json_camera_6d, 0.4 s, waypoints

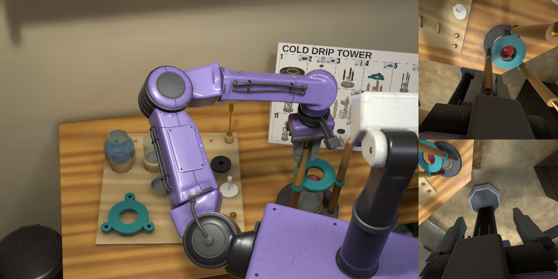R 424 81 1247, -2 67 74, 96 22 -17, 94. L 224 35 1459, -3 67 74, 98 -13 15, 27. Base. Camera 1377, 2 -67 -74
{"right": {"position": [0.424, 0.081, 1.247], "rotation": [0.281, -0.707, 0.649, 0.960, 0.221, -0.174], "gripper": 0.094}, "left": {"position": [0.224, 0.035, 1.459], "rotation": [-0.198, -0.730, 0.654, 0.980, -0.128, 0.153], "gripper": 0.027}, "base": [0.000, 0.000, 0.000]}

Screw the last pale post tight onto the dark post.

{"right": {"position": [0.424, 0.080, 1.246], "rotation": [0.281, -0.708, 0.649, 0.960, 0.221, -0.174], "gripper": 0.094}, "left": {"position": [0.224, 0.034, 1.458], "rotation": [-0.634, -0.583, 0.507, 0.773, -0.456, 0.441], "gripper": 0.016}, "base": [0.000, 0.000, 0.000]}
